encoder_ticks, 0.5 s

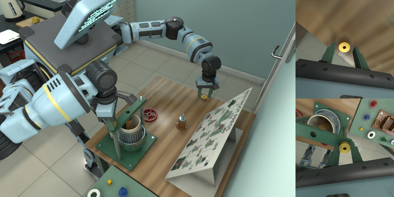R joints 141 42 -84 110 -70 102 -143, 453 -181 1021, 1 -1 -100, 55 -83 1, 28. L joints 125 50 -107 78 95 -76 -29, 590 381 787, 0 0 -100, -83 -56 0, 47. Torso joints 333. Base. Camera 830 -473 1578, -43 58 -69, 82 58 -3
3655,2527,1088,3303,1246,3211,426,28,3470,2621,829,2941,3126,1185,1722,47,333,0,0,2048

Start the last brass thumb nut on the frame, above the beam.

3654,2527,1087,3303,1245,3209,425,0,3454,2618,830,2935,3119,1199,1721,7,333,0,0,2048
